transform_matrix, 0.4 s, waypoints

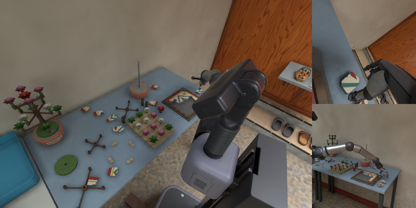R 274 -754 63, 0 0 -100, 14 -99 0, 45, tips 12 0 104, 13 79 105, 6 36 62, -8 34 55. Base. Camera 96 365 867, 33 -64 -69, -86 -50 5
matrix: 0.991 0.137 0.003 0.274 0.137 -0.991 0.001 -0.754 0.003 -0.001 -1.000 0.063; gripper: 0.045; thumb: 0.012 0.000 0.104; index: 0.013 0.079 0.105; middle: 0.006 0.036 0.062; ring: -0.008 0.034 0.055
base: 0.000 0.000 0.000

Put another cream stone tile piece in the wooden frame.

matrix: 0.991 0.131 0.003 0.275 0.131 -0.991 0.001 -0.755 0.003 -0.001 -1.000 0.018; index: 0.012 0.079 0.105
